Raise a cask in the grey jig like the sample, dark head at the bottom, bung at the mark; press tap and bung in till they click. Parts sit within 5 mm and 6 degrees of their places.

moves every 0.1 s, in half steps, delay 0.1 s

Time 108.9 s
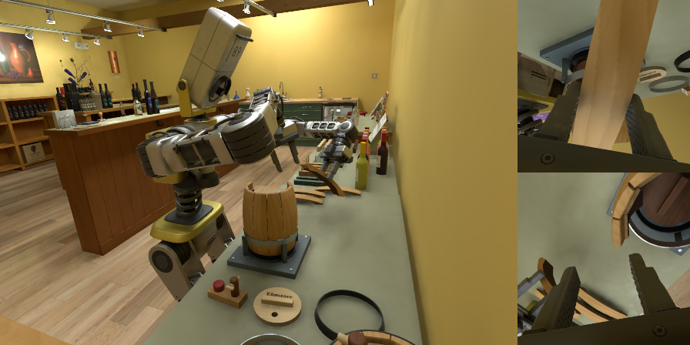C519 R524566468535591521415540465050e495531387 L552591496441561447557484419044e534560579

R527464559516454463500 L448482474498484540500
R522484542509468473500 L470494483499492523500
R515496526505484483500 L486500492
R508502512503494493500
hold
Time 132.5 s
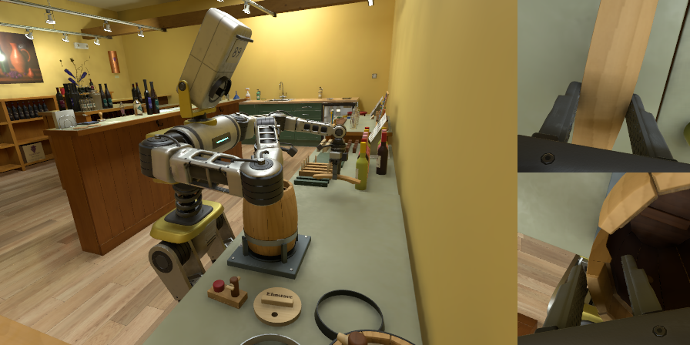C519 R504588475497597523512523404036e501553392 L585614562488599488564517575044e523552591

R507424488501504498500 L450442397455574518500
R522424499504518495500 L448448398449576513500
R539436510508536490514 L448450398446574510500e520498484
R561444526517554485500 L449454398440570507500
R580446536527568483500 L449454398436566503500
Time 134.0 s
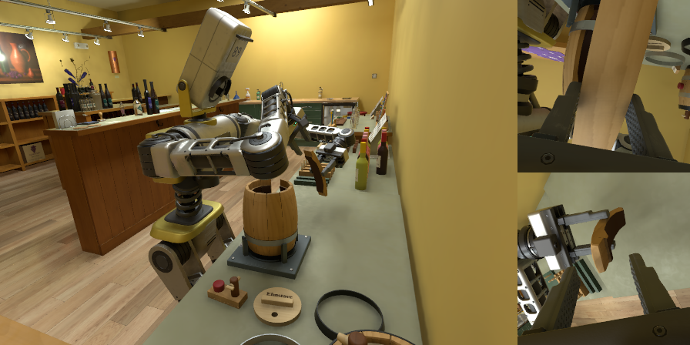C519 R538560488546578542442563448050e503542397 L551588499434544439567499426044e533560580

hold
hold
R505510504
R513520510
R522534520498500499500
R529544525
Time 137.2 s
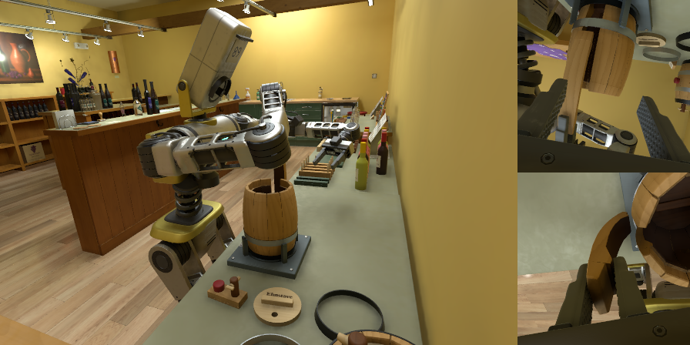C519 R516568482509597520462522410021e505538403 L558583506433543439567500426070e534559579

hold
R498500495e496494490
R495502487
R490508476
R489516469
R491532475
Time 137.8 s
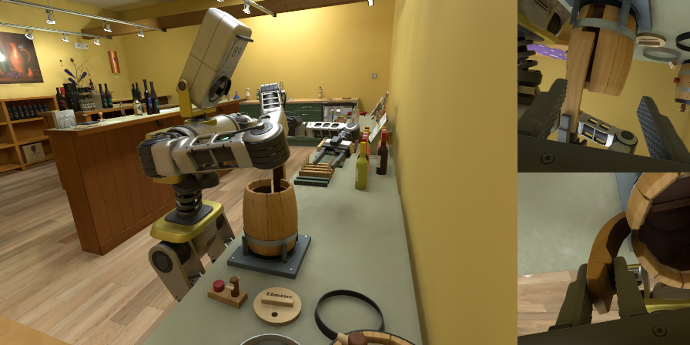C519 R514569479509597521462522410021e503539398 L558583506434543439567500426070e534559579

R495546487
R497552492
R498554495
R498550495
R497542497
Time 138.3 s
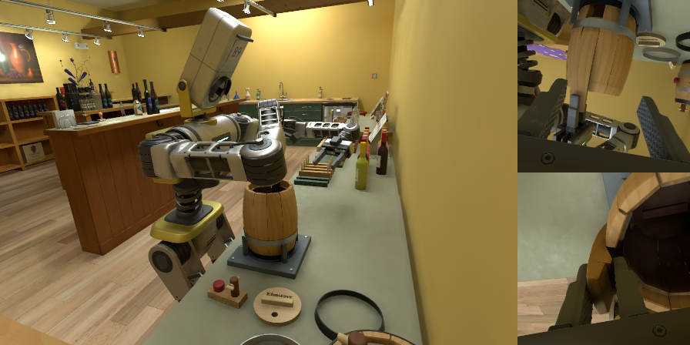C519 R513582475509597520462522410021e502547394 L558583506434543439567500426070e534559579

R499536497
R499530497
R499522497
R499516497
R501510498
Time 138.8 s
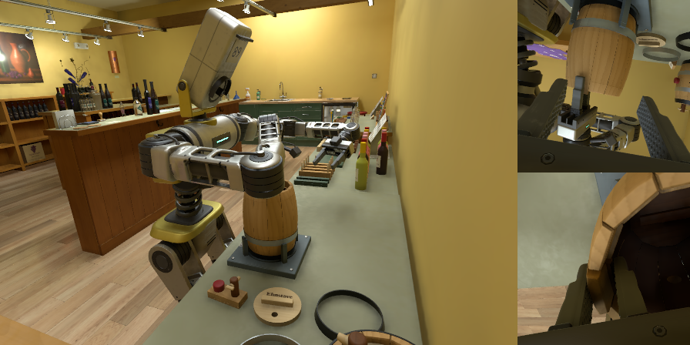C519 R513591475509597521462522410021e501552393 L558583506434543439567500426070e534559579

R500504500
hold
R500500500500500500515
hold
hold
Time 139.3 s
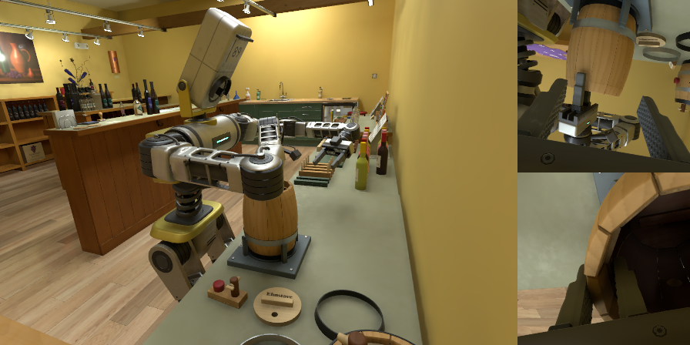C519 R513592475509597521462522410035e501552393 L558583506433543439567500426070e534559579

hold
R500498500
R499486497
R497468492
R495442485
R493426475502504501500
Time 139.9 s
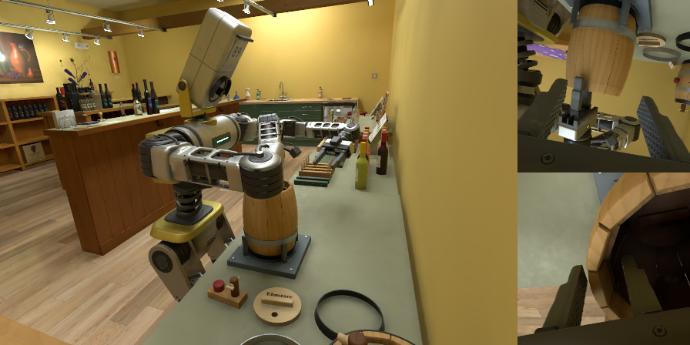C519 R512585473509597521462523410036e501548392 L558583506433543439567500426070e534559579

R492438458503516503500
R492462436501530507500
R493488408502546512500
R492506386505558515500
R491522372506562516500e398520403
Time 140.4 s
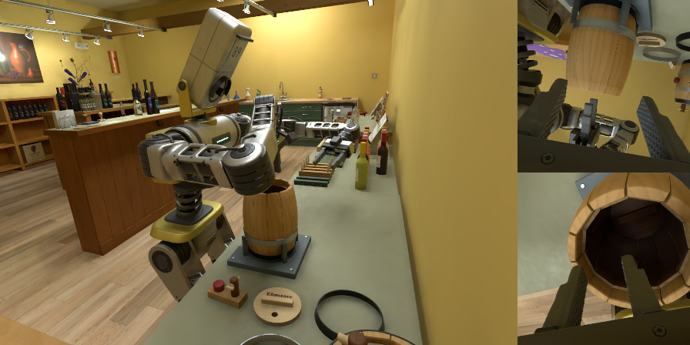C519 R510576453508597521433521429036e488546375 L558583506433543439567500426070e534559579

R490530370504564517540
R489538372504566517540
R490546374504564517540
R491558377502562516530
R492566380501560513500
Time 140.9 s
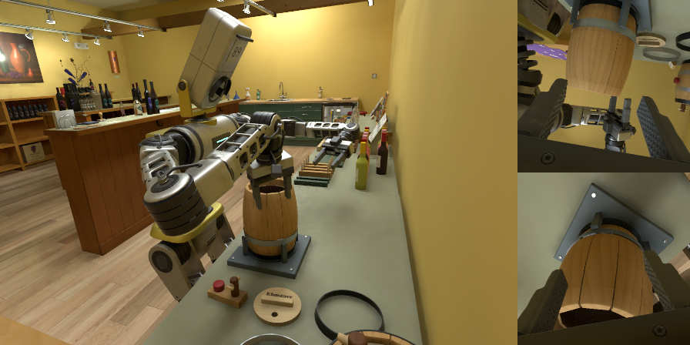C519 R507588418506598521402510481105e455553357 L558583506434543439567500426070e534559579

R493580388501556513500
R493590399502552512500
R493594423501540509500
R496590448500526506500
R498572473500512504500
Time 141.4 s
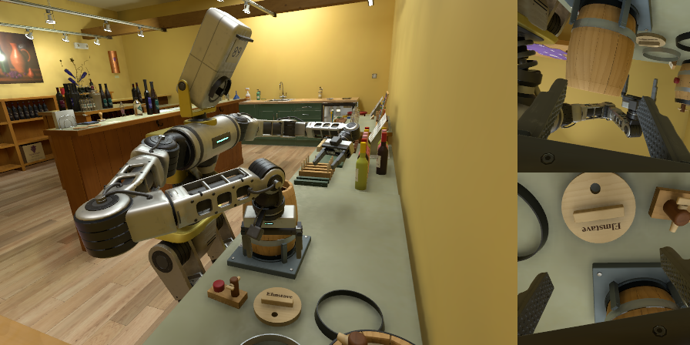C519 R505611394505598520403500522106e436558355 L558583506434543439567500426070e534559579

R500546489500504500500
R501522498
hold
R502500501500500500500
hold
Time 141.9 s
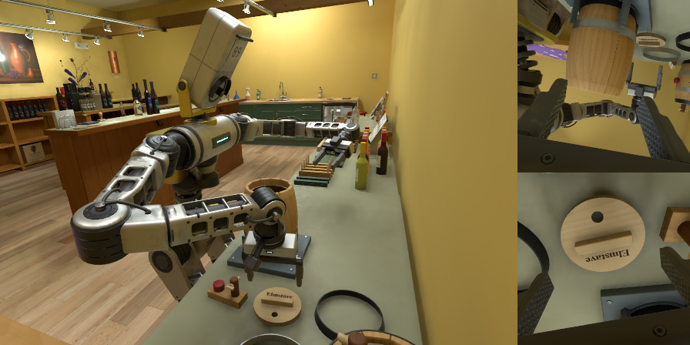C519 R505618393505598520403500524106e435559355 L558583506434543439567500426070e534559579

R500500500
R501510503
R502524505e504502500
R502544510500502500500e510510502
R506558511e514518504
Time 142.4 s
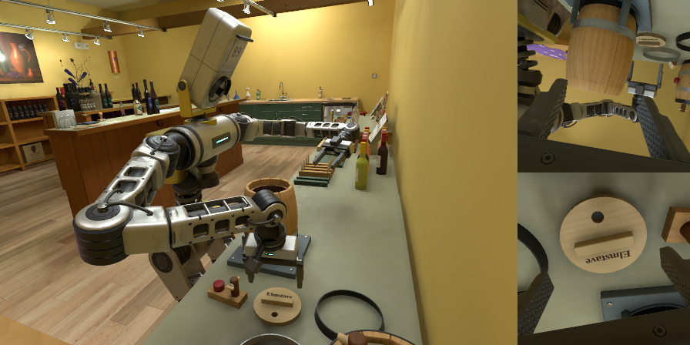C519 R506621394505598520403500524106e437560355 L558583506433543439567500426070e534559579

R503564512
R503558512
R501544509
R501530507
R501516503
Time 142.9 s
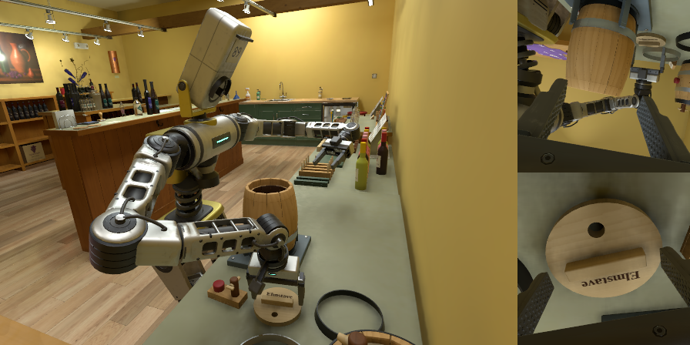C519 R506637397505598520403500525106e440566357 L558583506434543439567500426070e534559579

R500506500500500500460
R500500500500500500460
R500500500500500500460
R500500500500500500460
R500496500500500500490
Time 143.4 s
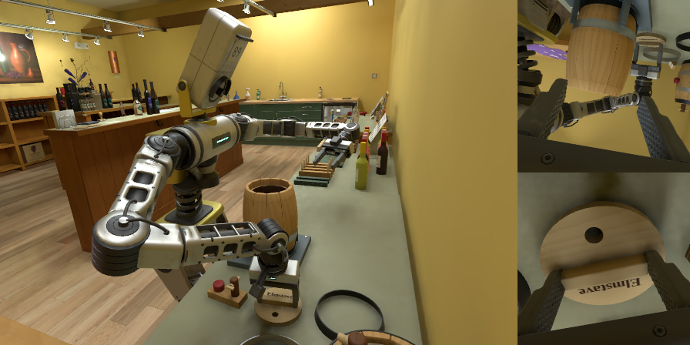C519 R507637397505598520403500525079e440566357 L558583506433543439567500426070e534559579

R500484500500500500490
R500470500500500500490
R500454500
R501438503500502500500
R498420504499504502500
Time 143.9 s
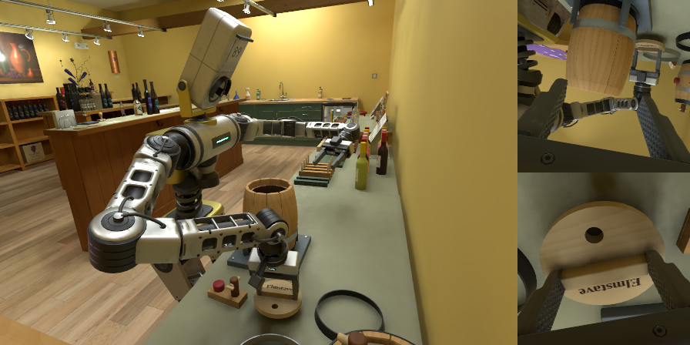C519 R507626397505598520403500526079e439563356 L558583506433543439567500426070e534559579

R500402506499506502500
R499382513499512502500
R498366521497520501500e513458495
R495364533497532503500
R495368543496542505500
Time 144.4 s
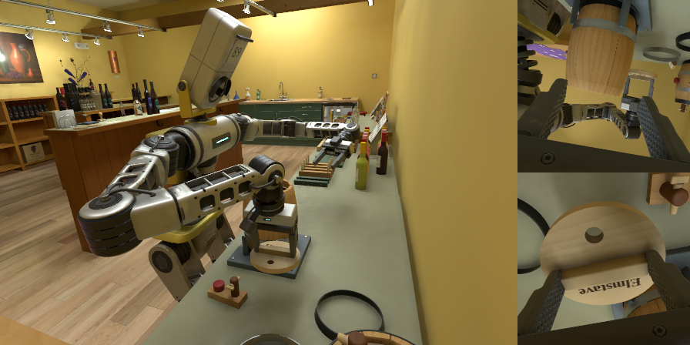C519 R506592403507598516411499545079e442553355 L558583506433543439567500426070e534559579

R495382554496554505500
R493398564497564503500
R491418572497572503500
R492436577497578501500e581442530
R492454581498582499500e578438535
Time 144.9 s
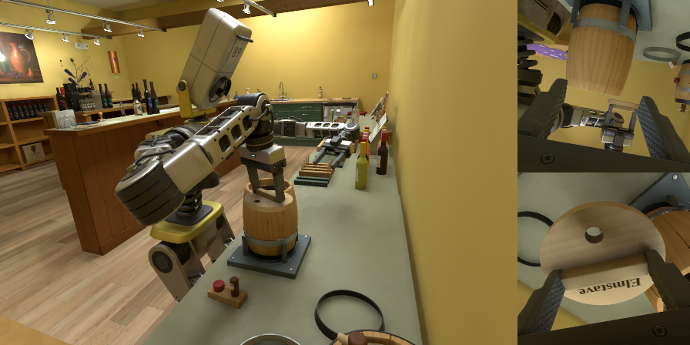C519 R504570419512599507449500586079e461541359 L558583506433543439567500426070e534559579

R489468582499584497500e576434545
R489482582500584496500e572436550
R491494579500580494500e567438558
R493506569503570493500
R492512555503558493500
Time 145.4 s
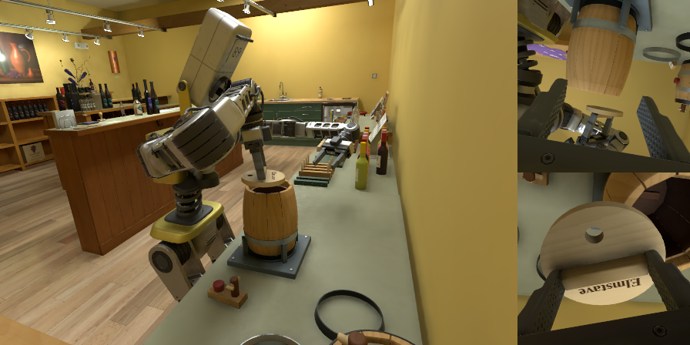C519 R501566440517598495519502598079e480524373 L558583506433543439567500426070e534559579

R494512534502540494500
R499510519502522496500
R501508509
hold
hold
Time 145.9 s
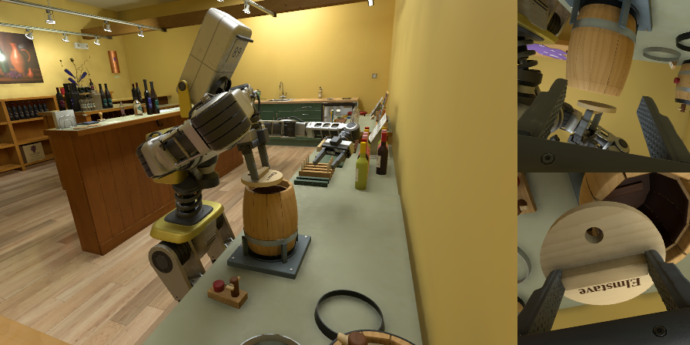C519 R501568446519598492538500592079e484521379 L558583506433543439567500426070e534559579

hold
R501500507
R506502518
R513508531
R519512543498502499500
R519518547
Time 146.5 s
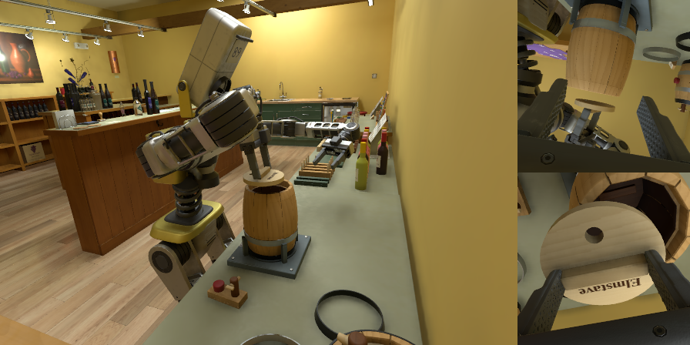C519 R504571453519598491539501592079e489520385 L558583506433543439567500426070e534559579

R518524545
R512530529
R505536513
R500536504
R500530500
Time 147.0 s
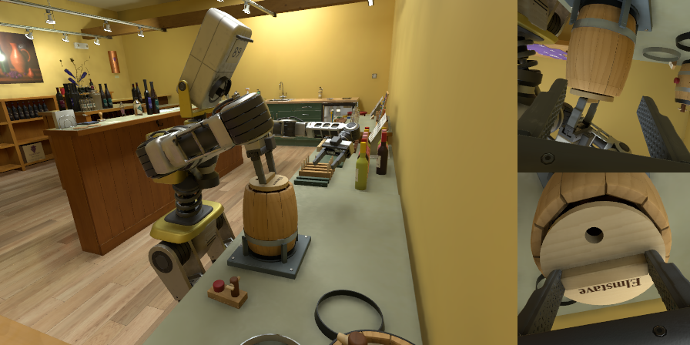C519 R506579459519598491539501592079e495523392 L558583506433543439567500426070e534559579

R500524500
R500518500
R498510499
R498504499
R500502500
